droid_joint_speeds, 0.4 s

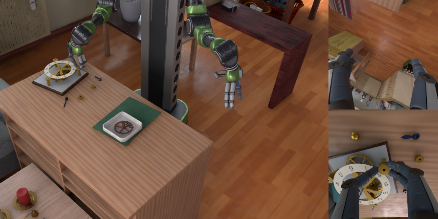R joints -12 6 89 -39 -107 -76, 481 -204 884, 0 0 -100, 17 99 0, 18, tips 0 -18 145, 12 16 146, -12 18 147. L joints 41 35 74 -29 -110 -44, 532 685 1056, 33 34 -88, -94 6 -33, 126, tips 0 75 145, 12 -74 147, -12 -74 147. Torso joints 746. Base. Camera 1761 930 2073, -67 -32 -67, -46 89 4

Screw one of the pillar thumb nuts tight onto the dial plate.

[0.05, -0.34, 0.38, 0.23, 1.26, -1.67, 0.75, 0.000, -0.012, 0.000, 0.000, 0.019, 0.001, 0.000, 0.016, 0.001, 0.00, 0.01, -0.02, 0.00, 0.01, 0.01, 0.00, 0.000, 0.000, 0.000, 0.000, 0.000, 0.000, 0.000, 0.000, 0.000, 0.000, 0.000, 0.000, 0.000]
